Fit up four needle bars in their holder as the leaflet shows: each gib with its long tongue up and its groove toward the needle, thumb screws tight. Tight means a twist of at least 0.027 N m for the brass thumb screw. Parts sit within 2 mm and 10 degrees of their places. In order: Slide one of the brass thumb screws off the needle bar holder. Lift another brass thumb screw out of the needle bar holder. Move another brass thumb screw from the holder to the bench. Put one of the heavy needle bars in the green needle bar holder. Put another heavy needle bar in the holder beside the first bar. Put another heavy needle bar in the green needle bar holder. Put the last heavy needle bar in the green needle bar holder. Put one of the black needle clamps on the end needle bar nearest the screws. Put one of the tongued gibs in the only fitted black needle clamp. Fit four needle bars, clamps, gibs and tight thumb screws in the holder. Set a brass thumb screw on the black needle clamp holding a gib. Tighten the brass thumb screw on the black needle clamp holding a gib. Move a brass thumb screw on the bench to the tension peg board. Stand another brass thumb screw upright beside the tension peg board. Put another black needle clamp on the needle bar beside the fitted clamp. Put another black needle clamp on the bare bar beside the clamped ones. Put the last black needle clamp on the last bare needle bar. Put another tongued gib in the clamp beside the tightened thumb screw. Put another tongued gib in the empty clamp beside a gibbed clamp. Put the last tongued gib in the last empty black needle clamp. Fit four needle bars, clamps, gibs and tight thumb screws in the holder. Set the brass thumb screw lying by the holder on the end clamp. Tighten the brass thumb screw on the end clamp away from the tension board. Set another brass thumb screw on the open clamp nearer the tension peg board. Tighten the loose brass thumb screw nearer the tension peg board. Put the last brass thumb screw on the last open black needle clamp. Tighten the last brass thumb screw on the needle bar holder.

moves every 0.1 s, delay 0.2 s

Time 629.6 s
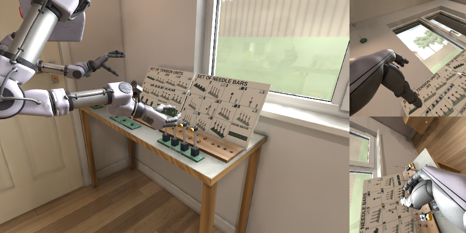C521 R505567441571500570555562444020t515529625i522565625m505564625r489540566l473537560e401533368 L426534547587537532461592501096t515512623i526395624m505394625r484394622l460398603e308516495

R497500500
R495500499
R492500494
R489500489
R489500488
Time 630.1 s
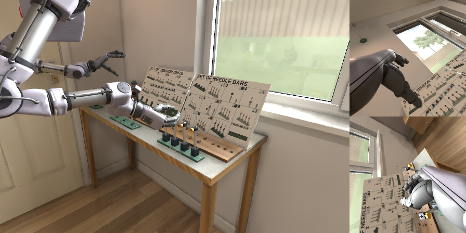C521 R503566441571500570555562444020t515529625i522565625m505564625r489540566l473537560e399533368 L426534547587537532461592501096t515512623i526395624m505394625r484394622l460398603e308516495

R491500491
R495500495
hold
hold
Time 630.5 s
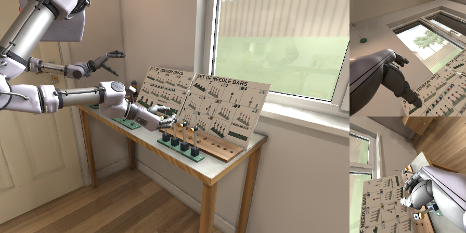C521 R499567437571500570555562444020t515529625i522565625m505564625r489540566l473537560e397529364 L426534547587537532461592501096t515512623i526395624m505394625r484394622l460398603e308516495

hold
R497500497t500497500i500503500m500503500
R493500492t500494500i501506500m500507500
R486500486t500491500i501509500m500510500
R482500481t500490500i501510500m500510500
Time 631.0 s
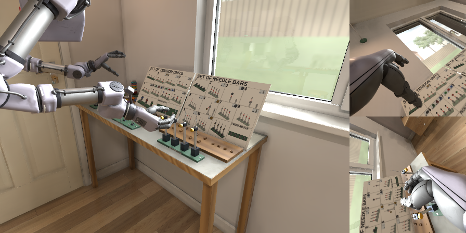C521 R498567436571500570555562444023t515528625i522566625m505566625r489540566l473537560e396528363 L426534547587537532461592501096t515512623i526395624m505394625r484394622l460398603e308516495

R479500479
R479500479
R484500484
R490500489
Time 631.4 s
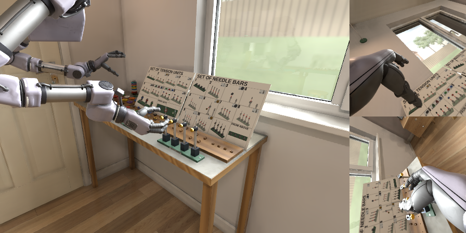C521 R491567428571500570555562444044t515518625i523577625m505577625r489540566l473537560e392520357 L426534546587537532461592501096t515512623i526395624m505394625r484394622l460398603e307516495

R496500495
hold
hold
hold
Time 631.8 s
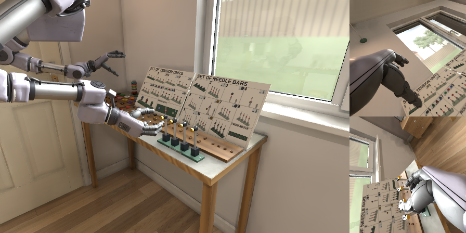C521 R487567424571500570555562444045t515517625i523577625m505577625r489540566l473537560e388515354 L426534547587537532461592501096t515512623i526395624m505394625r484394622l460398603e308516495

hold
hold
hold
hold
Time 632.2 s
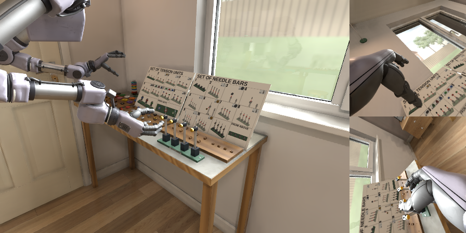C521 R487567424571500570555562444045t515517625i523577625m505577625r489540566l473537560e388515355 L426534547587537532461592501096t515512623i526395624m505394625r484394622l460398603e308516495

hold
hold
hold
hold
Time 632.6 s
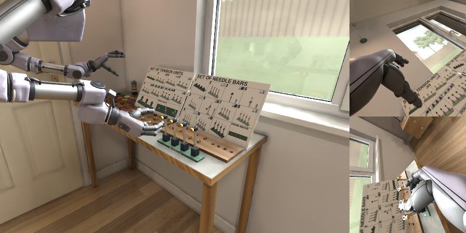C521 R487567424571500570555562444045t515517625i523577625m505577625r489540566l473537560e388515355 L426534547587537532461592501096t515512623i526395624m505394625r484394622l460398603e308516495

done
